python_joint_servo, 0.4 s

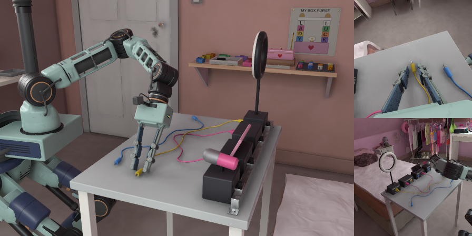R joints -50 68 -84 107 40 57 58, 475 -179 28, -10 -56 -82, -99 17 0, 28. Torso joints 125. Base. Camera 799 -1041 488, -23 92 -33, 97 24 0
arm.servo_j([-0.881, 1.178, -1.474, 1.860, 0.694, 0.997, 1.019])
arm.gripper.move(0.028)
torso.move(0.125)
base.move(0.000, 0.000, 0.000)

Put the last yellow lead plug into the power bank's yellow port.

arm.servo_j([-0.878, 1.182, -1.473, 1.856, 0.694, 1.003, 1.027])
arm.gripper.move(0.000)
